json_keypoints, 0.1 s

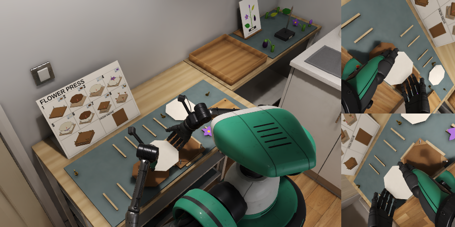R 444 -1 150, 21 89 -42, 36 -46 -81, 29, tips 55 104 74, 27 143 97, 5 154 101, -17 146 97, -40 121 88. L 440 26 149, 19 -88 -43, -36 -47 81, 29, tips 56 -104 74, 27 -143 97, 4 -152 103, -17 -145 98, -39 -121 88. Base. Camera -188 542 1173, 51 -48 -71, -68 -73 0
{"right": {"points": [418.8, -107.6, 200.5, 434.6, 10.0, 170.3, 452.6, -12.9, 130.6], "thumb": [55.4, 104.0, 74.4], "index": [26.6, 143.0, 97.2], "middle": [4.6, 153.6, 101.3], "ring": [-17.3, 145.8, 96.7], "little": [-39.8, 121.1, 87.6]}, "left": {"points": [416.9, 132.4, 200.7, 431.3, 15.0, 169.1, 448.9, 37.9, 129.6], "thumb": [55.6, -103.5, 74.1], "index": [26.8, -143.1, 97.0], "middle": [4.5, -151.8, 102.8], "ring": [-17.4, -145.0, 97.7], "little": [-39.4, -120.7, 88.2]}, "base": [0.0, 0.0, 0.000]}

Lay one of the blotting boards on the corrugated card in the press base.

{"right": {"points": [418.3, -165.2, 199.7, 433.6, -47.3, 170.4, 451.4, -69.3, 131.1], "thumb": [55.3, 103.9, 74.7], "index": [26.7, 143.1, 97.1], "middle": [4.4, 151.1, 104.4], "ring": [-17.0, 142.0, 100.9], "little": [-39.9, 122.7, 85.2]}, "left": {"points": [415.4, 71.8, 199.9, 429.8, -46.0, 169.7, 447.2, -23.8, 130.4], "thumb": [55.6, -103.6, 74.0], "index": [26.7, -143.0, 97.1], "middle": [4.8, -151.0, 104.1], "ring": [-17.4, -143.4, 99.4], "little": [-40.0, -122.7, 85.3]}}
